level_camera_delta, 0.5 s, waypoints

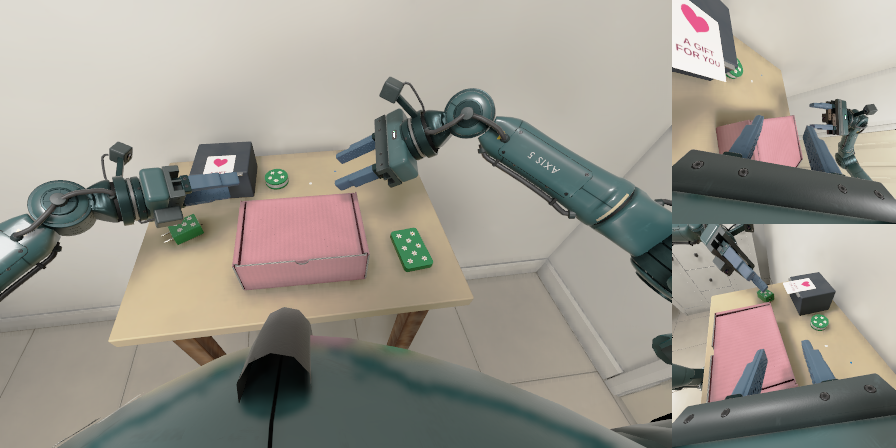R 14 346 413, -81 57 12, 4 -16 99, 49. L -184 357 381, 80 29 52, 51 -80 -34, 56. Base. Head -8 50. Camera 496, 0 77 64, 100 0 0

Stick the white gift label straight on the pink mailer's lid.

R502500498500500500500 L429531536461444448500 B500500500
